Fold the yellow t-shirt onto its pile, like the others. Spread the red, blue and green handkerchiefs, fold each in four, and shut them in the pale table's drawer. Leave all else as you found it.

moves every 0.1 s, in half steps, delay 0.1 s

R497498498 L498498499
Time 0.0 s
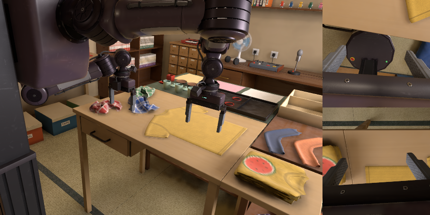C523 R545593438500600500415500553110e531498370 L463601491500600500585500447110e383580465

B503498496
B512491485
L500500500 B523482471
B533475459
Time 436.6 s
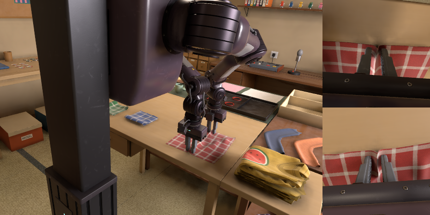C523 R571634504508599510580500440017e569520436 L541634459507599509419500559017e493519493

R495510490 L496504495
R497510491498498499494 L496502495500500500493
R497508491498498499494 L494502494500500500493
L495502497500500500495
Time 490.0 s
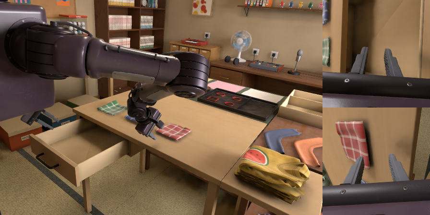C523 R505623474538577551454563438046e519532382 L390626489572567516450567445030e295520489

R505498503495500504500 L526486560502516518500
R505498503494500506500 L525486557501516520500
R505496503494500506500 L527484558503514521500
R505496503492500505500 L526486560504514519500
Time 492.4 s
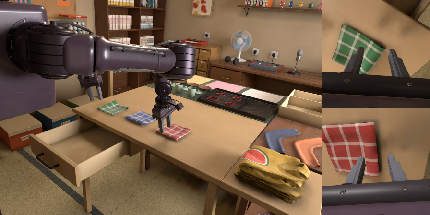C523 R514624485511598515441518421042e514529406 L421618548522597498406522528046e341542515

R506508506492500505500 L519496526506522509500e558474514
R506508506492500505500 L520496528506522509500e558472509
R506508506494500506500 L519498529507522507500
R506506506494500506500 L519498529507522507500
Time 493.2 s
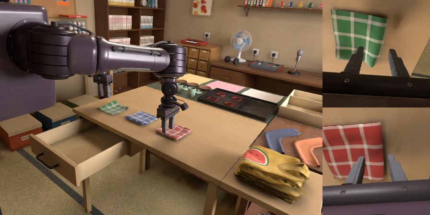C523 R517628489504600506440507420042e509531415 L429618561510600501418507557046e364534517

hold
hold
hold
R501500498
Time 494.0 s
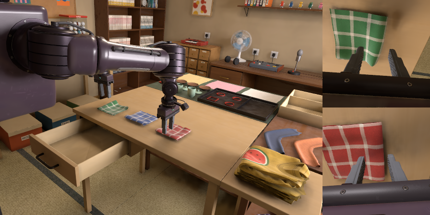C523 R516628489504600506440507420042e508531416 L429618561510600502418507557046e364534517

hold
R499504497
R499510497
R499516497499500497500
R501516496
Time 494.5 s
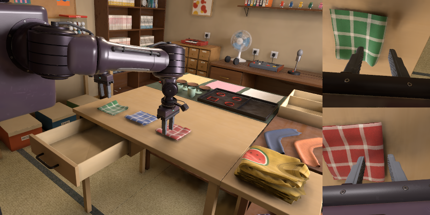C523 R517629489504600506440507420042e508532416 L429618561510600502418507557046e364534517

R499516494
R499512497
R499506497
hold
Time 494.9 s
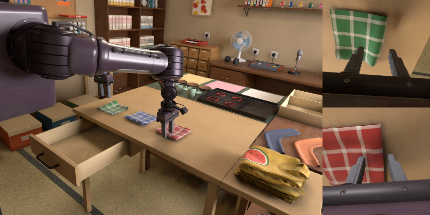C523 R517633489505600505440507420042e507534417 L429618561510600502418507557046e364534517

hold
hold
R498500499
R498502499
R499506497
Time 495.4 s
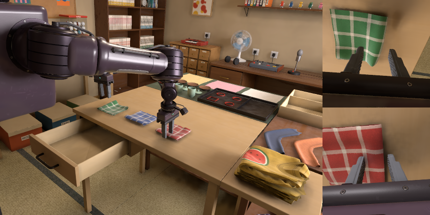C523 R517633489505600505440507420042e507534417 L429618561510600502418507557046e364534517

R499506497
R498506496
R498508496
R498510496500500500495
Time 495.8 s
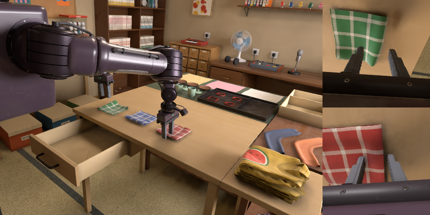C523 R517634489505600506440507420041e507535417 L429618561510600502418507557046e364534517

R499508497
R499508497501500498490
R500506500504500498500
R502506501504500498485
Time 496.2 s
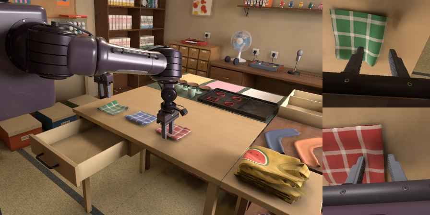C523 R516634488505600506441508420034e507535417 L429618561510600502418507557046e364534517

hold
R502506501504500498493
R503506502505500496500
R503506499
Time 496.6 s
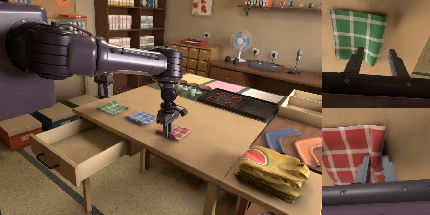C523 R517634489507599508441511420021e508535416 L429618561510600502418507557046e364534517

R504506501504500498500
hold
hold
hold
R504506501501502498495
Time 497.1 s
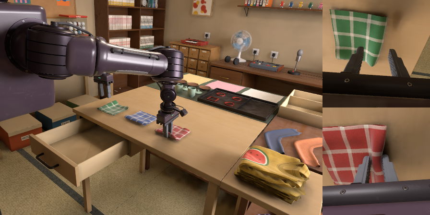C523 R517634489507599509441512420022e508535415 L429618561510600502418507557046e364534517

hold
R503504502502500497490
R505504503505500496500
R503502502504500498493
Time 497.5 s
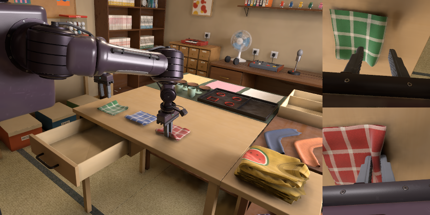C523 R518634490508599510441513421015e508535415 L429618561510600502418507557046e364534517

R504504501504500498493
R503502499502500497493
R503504499502500497493
R503502499501500498493
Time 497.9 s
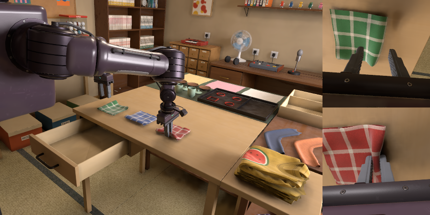C523 R518634490510599512441515421013e508535414 L429618561510600502418507557046e364534517

hold
R501504498
hold
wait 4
R499494497504500498500
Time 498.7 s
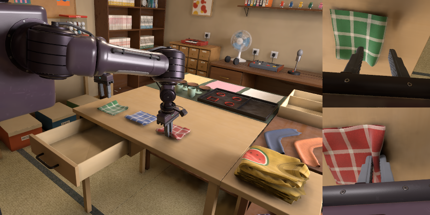C523 R518634491510599512441515421013e508535414 L429618561510600502418507557046e364534517

R499488494507500497500
R497482493507500497500
R494480491506500494500
R492478490506500494500
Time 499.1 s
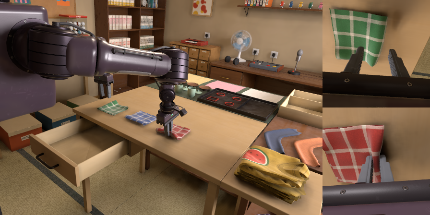C523 R518631490512598516441520421012e511533410 L429618561510600502418507557046e364534517

R493478488507500497500
R492478487504500498500
R488476485
R487476487501500498500
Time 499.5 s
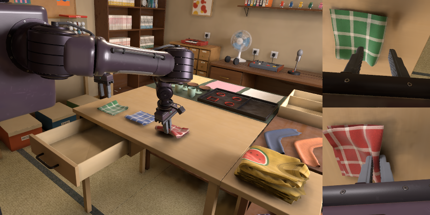C523 R516627488515597520442524422012e514531405 L429618561510600502418507557046e364534517

R487478487504500498500
R487478487
R487478487503500499500
R487482487501500498500
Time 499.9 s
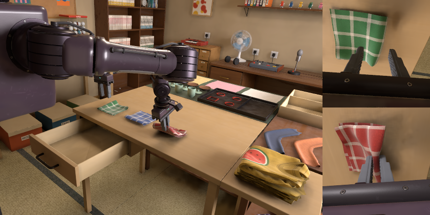C523 R513622485516596521442527423012e516529401 L429618561510600502418507557046e364534517

R488486490501500498500
R493492493
R498496496
hold
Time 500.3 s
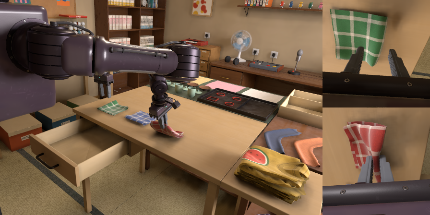C523 R511620484517596522442528423012e516529399 L429618561510600502418507557046e364534517

hold
hold
hold
R488488490
R476476482
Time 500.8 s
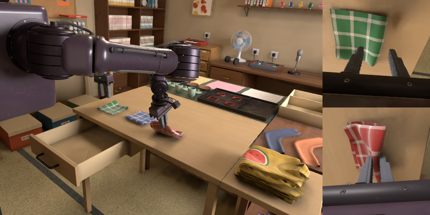C523 R511619483517596522442528423012e516528399 L429618561510600502418507557046e364534517

R470470480
R467470481
R464472482
R462474482e499484504
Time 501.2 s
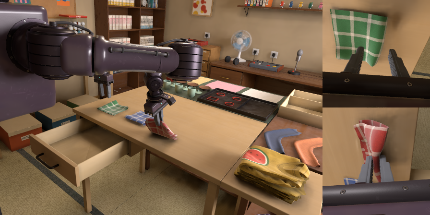C523 R505613479517596522442528423012e517526397 L429618561510600502418507557046e364534517

R459478485
R455482488
R450490489
R447494494499500502500e491492528
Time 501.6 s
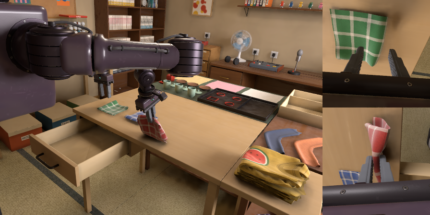C523 R495609477517596522442528423012e517524398 L429618561510600502418507557046e364534517

R442496498496500502500e487482542
R436496499496500502500e482474550
R432498501496500502500e477476554
R430498505495498504500e471472555
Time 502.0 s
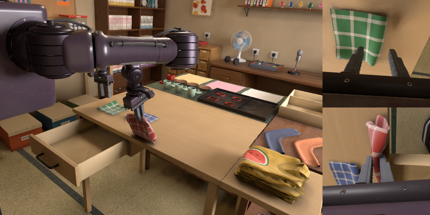C523 R482608476515597520442525423012e513519408 L429618561510600502418507557046e364534517

R431496510e467474558
R434496517498500503500e466488556
R435500522498500503500e464494555
R440504526498500503500e456486557
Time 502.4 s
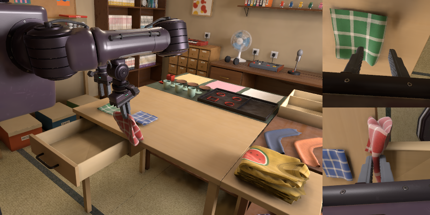C523 R467608480513598517442522422012e505515420 L429618561510600502418507557046e364534517

R440504533498500503500e451490557
R439508535e451504554
R442512531499500502500e450516551
R449516527499500502500
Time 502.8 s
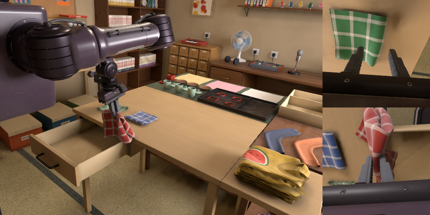C523 R454610487512598516441520421012e495514432 L429618561510600502418507557046e364534517

R467520517499500502500
R482524510499500502500
R491530503
R494536501
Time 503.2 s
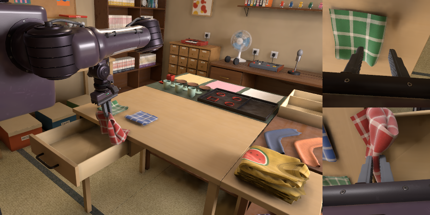C523 R447615492511598514441518421012e490519437 L429618561510600502418507557046e364534517

R496542499
R498546499
R498546499
R501540498
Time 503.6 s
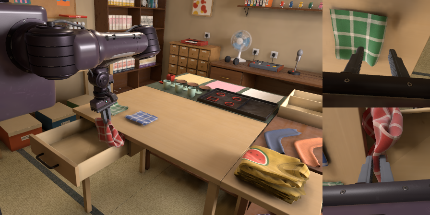C523 R446625492511598514441517421012e488525438 L429618561510600502418507557046e364534517

R499522497
R499506497
hold
hold
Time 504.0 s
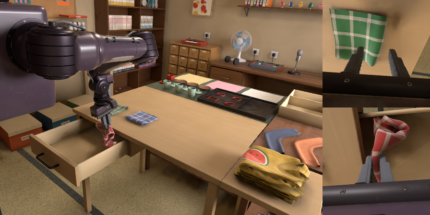C523 R446630492511598514441518421012e487527438 L429618561510600502418507557046e364534517

hold
hold
R502498497
hold
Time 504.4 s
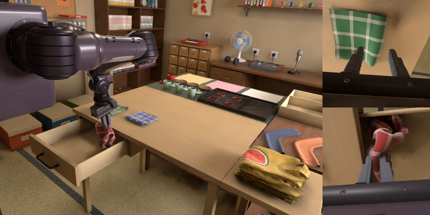C523 R446630492510598514441518421012e487527438 L429618561510600502418507557046e364534517

hold
hold
hold
hold
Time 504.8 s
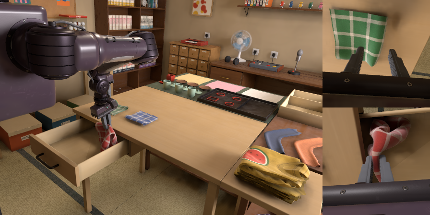C523 R446630492510598514441518421012e487527438 L429618561510600502418507557046e364534517

hold
hold
hold
hold
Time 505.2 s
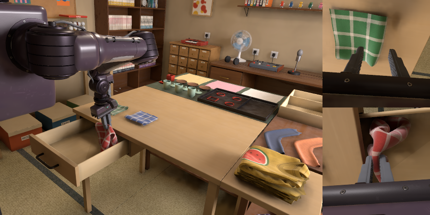C523 R446630492511598514441518421012e487527438 L429618561510600502418507557046e364534517

hold
hold
hold
hold
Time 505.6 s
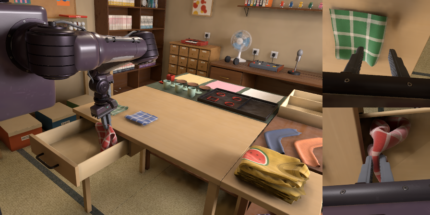C523 R446630492510598514441518421012e487527438 L429618561510600502418507557046e364534517

hold
hold
R494502501
R488506504
R486508507
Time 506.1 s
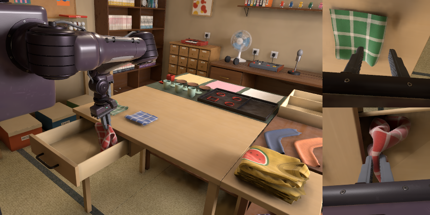C523 R445630493510598514441518421012e486528439 L429618561510600502418507557046e364534517

R486508507
R485508505
R486510503
R486510500501500498500
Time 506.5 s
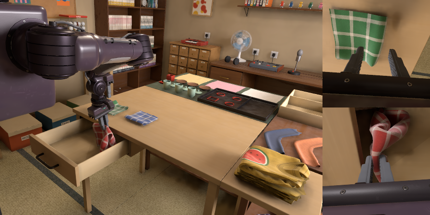C523 R442633495511598514441518421012e483530441 L429618561510600502418507557046e364534517

R483512496504500498500
R480512490505500496500
R478512483504500498500
R477514480504500498500
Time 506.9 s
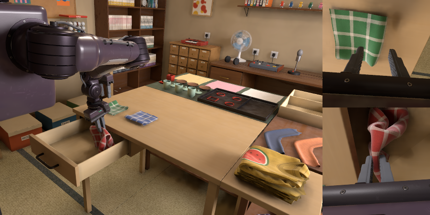C523 R437636493513598517442521422012e480532442 L429618561510600502418507557046e364534517

R477514480504500498500
R477514480504500498500
R479514481504500498500
R480512482504500498500
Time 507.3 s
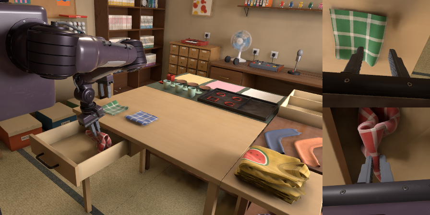C523 R432639489515597519442524422012e477535443 L429618561510600502418507557046e364534517

R480512482504500498500
R480512482504500498500
R482510484504500498500
R484510485502500497500
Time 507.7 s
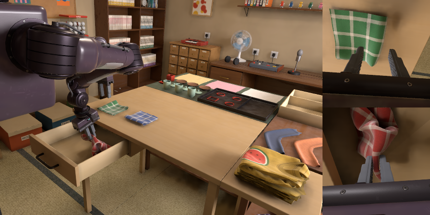C523 R428642486516596522442527423012e475538444 L429618561510600502418507557046e364534517

R484510485502500497500
R485508486504500498500
R487508487
R487508487503500499500
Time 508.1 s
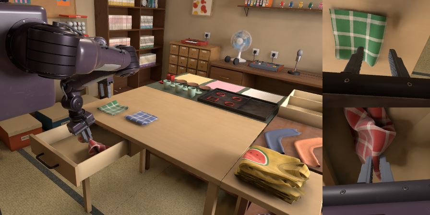C523 R425645484518595524443530424012e472540444 L429618561510600502418507557046e364534517

R490506489
R495502492
hold
hold
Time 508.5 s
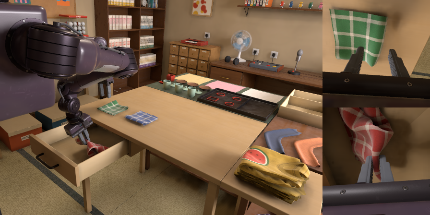C523 R423646482518595525443531424012e471541444 L429618561510600502418507557046e364534517

hold
R494502494
R489506491497500501500e495516497
R487510487e497524493
R485512486496500502500e497524493
R485512486
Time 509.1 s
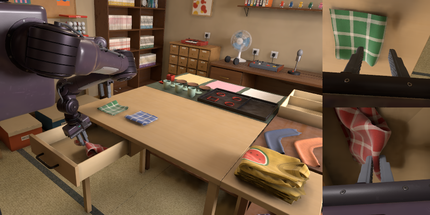C523 R421647481518596523443529423012e470546443 L429618561510600502418507557046e364534517

R484514485498500503500
R483514482495500504500
R485514483495500504500
R484516485495500504500
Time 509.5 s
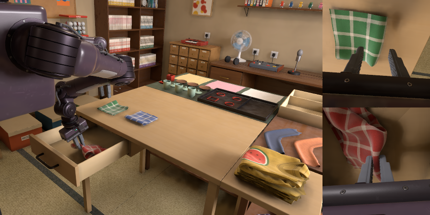C523 R417651478515597520442525422012e468548443 L429618561510600502418507557046e364534517

R485516483494500506500
R487514484494500506500
R490514486494500506500
R490514486495500504500
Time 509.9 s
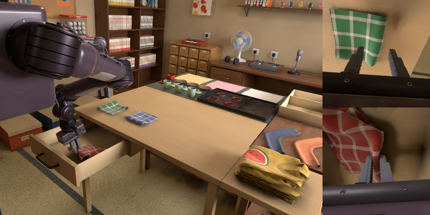C523 R414654475512598515441519421012e467551442 L429618561510600502418507557046e364534517

R493512488496500502500e500516493
Re502512494
R499500497499500502500
R499498497
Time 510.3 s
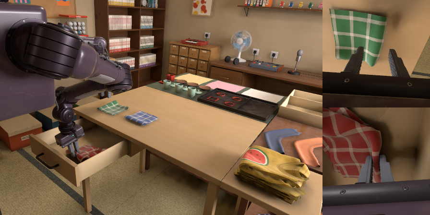C523 R413657473510599513441516421012e467553441 L429618561510600502418507557046e364534517

hold
hold
hold
L495496482498498499500
L493494467497496498500
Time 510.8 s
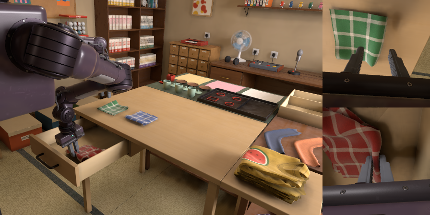C523 R413657473510599512441516421012e468553441 L429618561510600501418507557046e363535517

L490492460497494498500
L489490455496494499500e475490503
L487492451494494498500e473484504
L487490446494492498500e467482503
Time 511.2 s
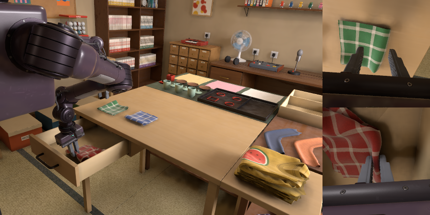C523 R413657473510599512441516421012e467553441 L427617552511599499416510553046e355533518

L487490444494492498500e470482502
L485490442492492497500e468478501
L486490441492492497500e471478500
L485490442492492497500
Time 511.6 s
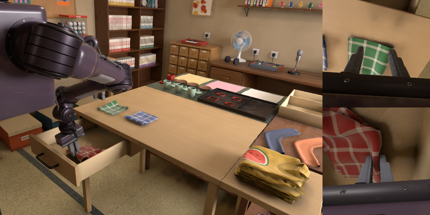C523 R413657473510599512441516421012e468554441 L423615540513599495413514547046e346528518

L488490445492492497500
L486494445494492498500
L488492449494494498500
L490490453494494498500
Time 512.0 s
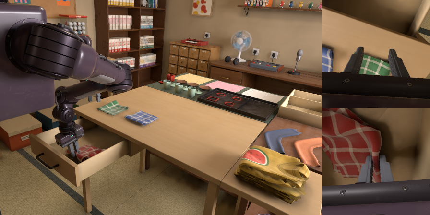C523 R413657473510599512441516421012e468554441 L420613528516598491410518540046e339529517

L491492458496494499500
L491494466496496499500
L497496479
hold
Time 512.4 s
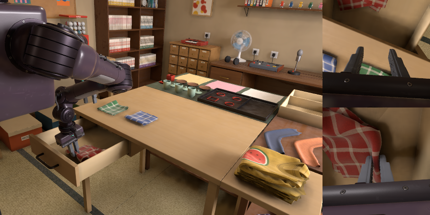C523 R413657473510599512441516421012e468554441 L418612520517598488409520536046e336529516

L501498496500500500500
L499498497
hold
R494500498
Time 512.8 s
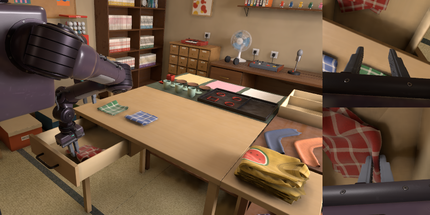C523 R413657473510599512441516421012e468554441 L419612520517598488409520536046e336529516

R488500500499500504500
R484498499498500506500
R484498499498500506500
R481500500500500507500
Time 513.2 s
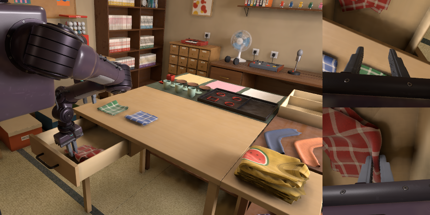C523 R410657473506599511441513421012e467554441 L419612520517598488409520536046e336529516

R479500499500500507500
R479500499498500506500
R477500499500500507500
R477500499500500507500
